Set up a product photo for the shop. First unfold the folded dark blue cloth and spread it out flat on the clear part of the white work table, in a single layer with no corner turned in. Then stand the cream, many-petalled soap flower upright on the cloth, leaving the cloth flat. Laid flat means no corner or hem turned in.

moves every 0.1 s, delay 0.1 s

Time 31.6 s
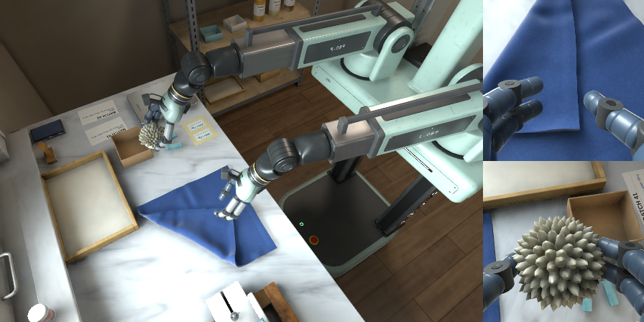C555 R441665388445582485464492593064t500455645i512536646m488537646e498616407 L490686344442581490502514599036t500527646i512474647m488474647e549633356

hold
hold
L501505500
L501510500
L500515500
L500517500
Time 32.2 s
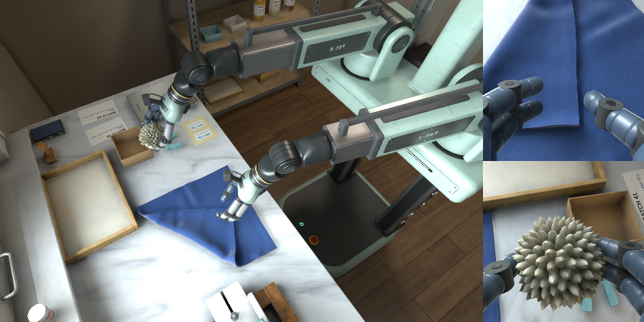C555 R441665388445582485464492593064t500455645i512536646m488537646e498616407 L491689344442581490501514599036t500527646i512474647m488474647e550635356

L500517500
L501515500
L501510500
hold
hold
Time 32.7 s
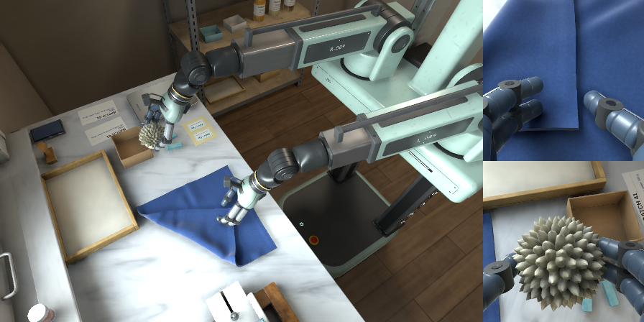C555 R441665388445582485464492593064t500455645i512536646m488537646e498616407 L491695344442581490501514599036t500527646i512474647m488473647e550640356

Lm500501500
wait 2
L500501499t500495500i500506500m500505500
L500500497
L500499496500500499500t500495500
L500500496t500495500i500506500m500505500
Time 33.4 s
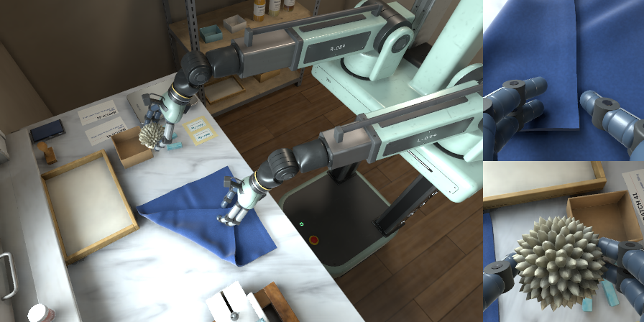C555 R441665388444582485464492593064t500455645i512536646m488537646e498616407 L491695344442581489502514599029t500523646i512479647m488475647e550640356

L500500496t500495500i500506500m500505500
L501500496500500500500t500495500i500506500m500505500
L501500497499500500500t500495500i500506500m500505500
L501500497498500500500t500495500i500506500m500505500
L500501497498500500500t500495500i500506500m500505500
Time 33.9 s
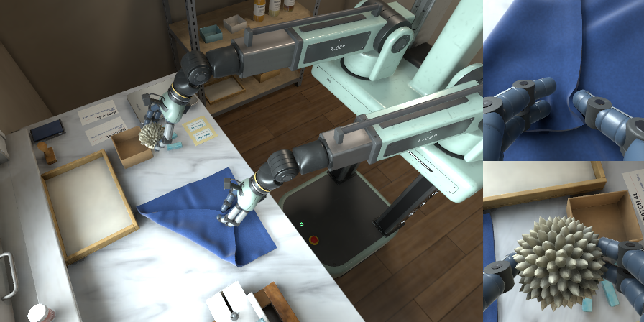C555 R441665388444582485464492593064t500455645i512536646m488537646e498616407 L491695342442581488502515599015t500516646i512486647m488482646e550640355

L500501496t500495500i500506500m500505500
L500501496t500494500i500506500m500505500
L500501496i500506499
L500501496t500494499i500506499m500504500
L500502496t500494500i500506500m500504501
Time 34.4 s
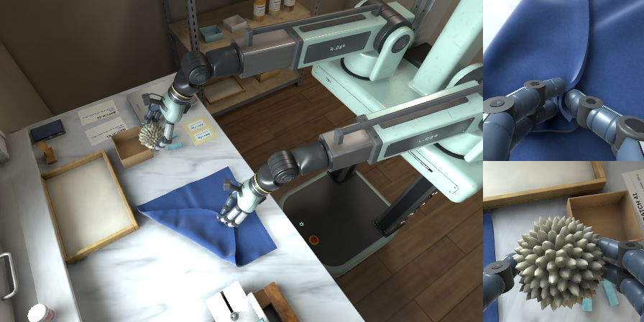C555 R441665388444582485464492593064t500455645i512536646m488537646e498616407 L491695340442581487502517599001t500509646i512495647m488488646e550640354

L501502496m500504501
L501501496t500494500m500504501
L500497496t500498499m500505500
L499491496m500506500
L497483495t500486493i500509495m500508496
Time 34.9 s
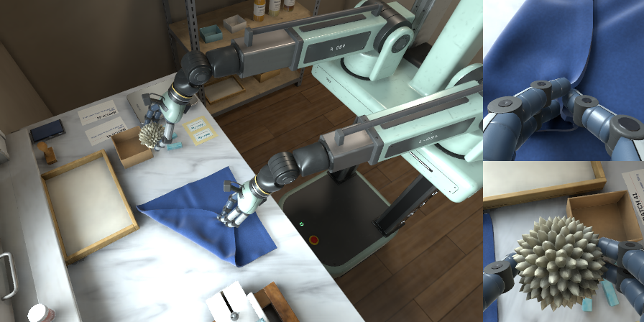C555 R441665388444582485464492593064t500455645i512536646m488537646e498616407 L491694339442581487502517599000t500508647i512498647m488491647e550640353

L496475494t500476487i500516491m500515492
L497475495t500469481i500521487m500521488
L498479496
L499487498i500518489m500521489
Lt500475483
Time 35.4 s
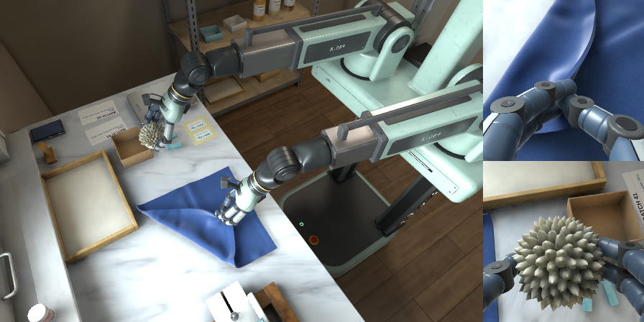C555 R441665388445582485464492593064t500455645i512536646m488537646e498616407 L490686337442581487502517599000t500502645i512503645m488492646e549634352

hold
hold
hold
L498494496
L495487492
L491475484
